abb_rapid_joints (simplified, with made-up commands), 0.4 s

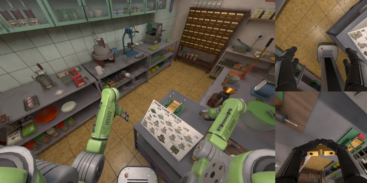R joints 45 -7 72 42 45 -114 -82, 468 -535 180, 26 -8 -96, 25 97 -1, 0, tips 18 -8 145, 18 5 146, -18 46 147, -18 -47 147. L joints -8 -37 95 55 119 149 -143, 435 148 214, 0 0 -100, 0 -100 0, 126, tips 18 74 147, 18 -74 147, -18 -74 147, -18 74 147. Torso joints 806. Base. Camera 113 -1 833, 69 1 -72, 1 -100 0
T_ROB_R: MoveAbsJ [44.8,-6.8,72.0,42.1,45.0,-113.7,-81.5], v10, fine, tool0;
T_ROB_R: g_MoveTo 0.0;
T_ROB_R: Set_thumb [18.4,-8.4,145.4];
T_ROB_R: Set_index [18.4,4.7,145.7];
T_ROB_R: Set_middle [-18.4,46.4,146.6];
T_ROB_R: Set_ring [-18.4,-47.1,146.6];
T_ROB_L: MoveAbsJ [-7.8,-36.6,94.9,55.0,118.9,149.2,-143.3], v10, fine, tool0;
T_ROB_L: g_MoveTo 126.1;
T_ROB_L: Set_thumb [18.4,74.0,146.6];
T_ROB_L: Set_index [18.4,-74.1,146.5];
T_ROB_L: Set_middle [-18.4,-74.1,146.5];
T_ROB_L: Set_ring [-18.4,74.1,146.5];
Set_torso [805.7];
Set_base [0.0,0.0,0.0];

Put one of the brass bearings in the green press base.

T_ROB_R: MoveAbsJ [35.6,9.8,63.4,32.8,53.6,-118.9,-102.6], v300, fine, tool0;
T_ROB_R: g_MoveTo 0.1;
T_ROB_R: Set_thumb [18.4,-6.3,144.6];
T_ROB_R: Set_index [18.4,1.3,144.1];
T_ROB_R: Set_middle [-18.4,41.0,146.5];
T_ROB_R: Set_ring [-18.4,-41.7,146.5];
T_ROB_L: MoveAbsJ [-7.7,-36.7,94.9,55.0,118.9,149.2,-143.4], v10, fine, tool0;
Set_base [-0.1,-0.1,0.0];
